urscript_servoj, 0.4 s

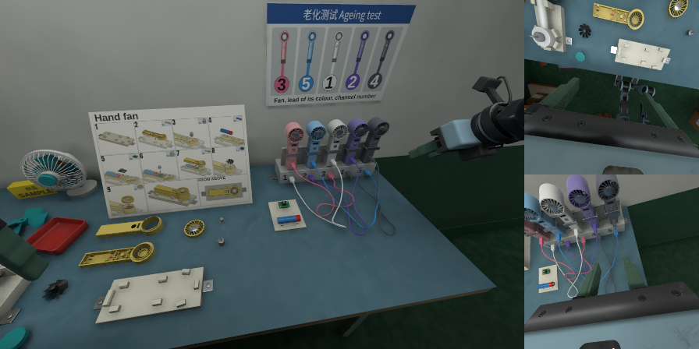R joints 150 77 -104 109 80 -67 32, 573 -429 213, 63 3 -78, 5 -100 1, 40. L joints 151 69 -87 129 118 -106 64, 356 300 235, 0 0 -100, 0 -100 0, 110. Torso joints 341. Base. Camera 222 -9 454, 78 -8 -61, -10 -99 0
servoj([2.6095, 1.3366, -1.8175, 1.8945, 1.4041, -1.1653, 0.5517]) # right
rq_move(162) # right
servoj([2.6306, 1.1990, -1.5265, 2.2441, 2.0514, -1.8472, 1.1193]) # left
rq_move(0) # left
set_torso([0.341])
set_base([0.000, 0.000, 0.0000])

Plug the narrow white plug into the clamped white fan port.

servoj([2.6108, 1.3412, -1.8163, 1.8967, 1.4057, -1.1693, 0.5495]) # right
servoj([2.6313, 1.1983, -1.5262, 2.2443, 2.0518, -1.8475, 1.1202]) # left
set_base([0.000, 0.000, 0.0001])
